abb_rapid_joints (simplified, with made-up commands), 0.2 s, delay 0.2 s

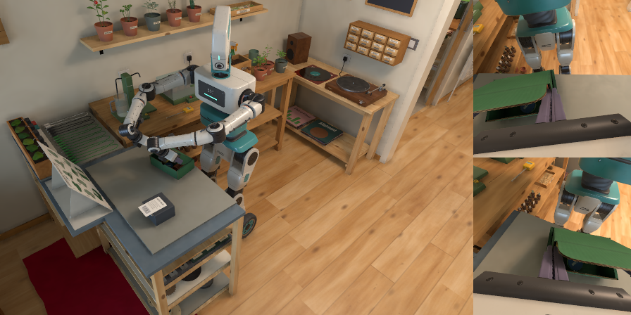R joints 86 13 -101 49 -65 111 -150, 448 -149 122, -61 -5 -79, -13 99 3, 2. L joints 85 5 -98 49 -60 105 -131, 429 41 122, -61 -6 -79, -7 100 -2, 2. Torso joints 384. Base. Camera 1303 1162 1307, -60 -49 -63, -66 75 5
T_ROB_R: MoveAbsJ [86.1,13.0,-101.0,49.2,-65.4,111.0,-150.1], v10, fine, tool0;
T_ROB_R: g_MoveTo 1.8;
T_ROB_L: MoveAbsJ [84.6,4.9,-97.7,48.6,-59.9,104.8,-131.0], v10, fine, tool0;
T_ROB_L: g_MoveTo 1.8;
Set_torso [384.2];
Set_base [0.0,0.0,0.0];

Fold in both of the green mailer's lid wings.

T_ROB_R: MoveAbsJ [85.9,12.7,-101.1,48.6,-65.5,111.0,-150.3], v20, fine, tool0;
T_ROB_R: g_MoveTo 0.0;
T_ROB_L: MoveAbsJ [84.2,4.1,-97.7,46.7,-59.8,105.6,-132.1], v40, fine, tool0;
T_ROB_L: g_MoveTo 0.0;
Set_base [0.0,-0.1,0.0];
